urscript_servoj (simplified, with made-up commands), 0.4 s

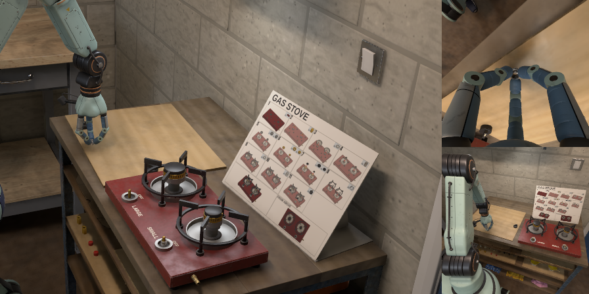R joints -18 21 124 -5 28 -1, 361 126 40, 0 0 -100, 92 40 0, 9, tips 0 -13 146, 11 6 146, -11 6 146. Torso joints 273. Base. Camera -149 -1677 988, 42 79 -46, 90 -44 7
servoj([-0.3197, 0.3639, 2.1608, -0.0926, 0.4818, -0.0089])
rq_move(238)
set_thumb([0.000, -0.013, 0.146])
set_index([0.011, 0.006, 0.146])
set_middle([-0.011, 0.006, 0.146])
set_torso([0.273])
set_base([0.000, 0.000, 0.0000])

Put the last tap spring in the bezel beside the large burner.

servoj([-0.2100, 0.2059, 2.1792, -0.0474, 0.6172, -0.1604])
rq_move(255)
set_thumb([0.000, -0.005, 0.142])
set_index([0.001, 0.001, 0.140])
set_middle([0.000, 0.000, 0.140])
